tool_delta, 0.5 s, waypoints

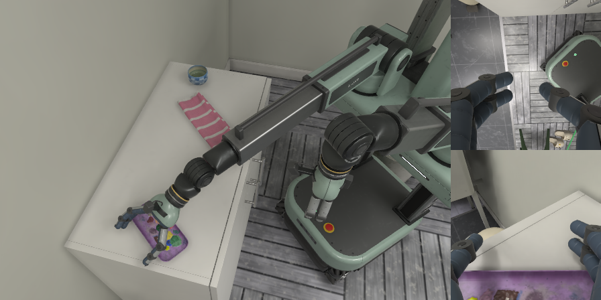R -237 802 314, -68 51 -52, -65 -10 76, 102, tips 0 -60 146, 12 59 146, -12 59 147. L 203 666 348, 0 100 0, 34 0 94, 30, tips 0 24 146, 12 -23 147, -12 -23 146. Camera 835, -1 80 60, 100 1 0

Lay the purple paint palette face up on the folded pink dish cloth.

R472501484499498501501t500500499i500500500m500500500 L500501501500500502501t500500500i500500500m500500500
